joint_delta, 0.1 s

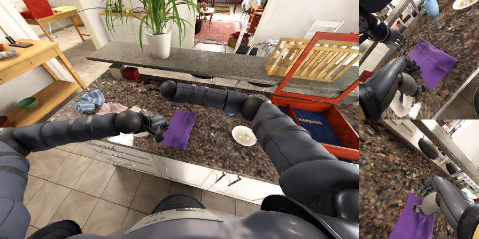R joints 73 15 -83 86 37 -94 94, 606 -37 56, 0 0 -100, 90 -43 0, 34, tips 15 23 124, 21 72 125, 4 71 125, -13 72 122, -28 74 109. L joints 70 42 -86 128 43 -66 52, 434 49 61, 1 0 -100, -78 62 -1, 34, tips 15 -22 124, 21 -71 125, 4 -71 125, -13 -71 122, -27 -73 109. Torso joints 751. Base. Head -6 52. Camera 125 -7 546, 62 -6 -78, -10 -100 0

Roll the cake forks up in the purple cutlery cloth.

R477497488490474519511499t500500500i500501500m500500500r500500500l500500500 L467496485483456518504499t500500500i500500500m500500500l500500500 B500500500
